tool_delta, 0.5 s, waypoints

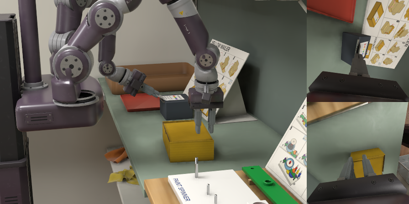R 142 468 1450, -2 99 14, -100 -1 -9, 28. L -1 488 1969, 84 52 15, 51 -85 9, 0. Base. Camera 584, -1 26 97, 100 2 0

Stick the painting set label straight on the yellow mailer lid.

R500501499500500500500 L500549483501500500501 B500500500
